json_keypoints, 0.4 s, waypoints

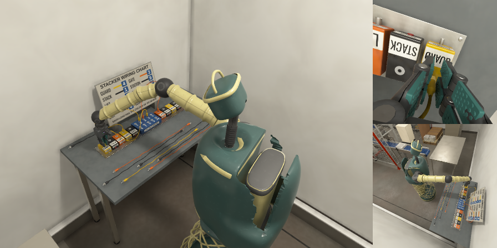R 951 -5 929, 6 -2 -100, 15 99 -1, 14. Base. Camera -263 829 2212, 42 -65 -63, -83 -55 1
{"arm": {"points": [943.2, -3.2, 1048.5, 948.1, -22.1, 929.0, 953.0, 11.1, 928.6]}, "base": [0.0, 0.0, 0.000]}

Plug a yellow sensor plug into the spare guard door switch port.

{"arm": {"points": [948.3, -4.7, 1051.3, 954.3, -17.2, 931.7, 957.2, 2.5, 931.4]}, "base": [0.1, 0.0, 0.000]}
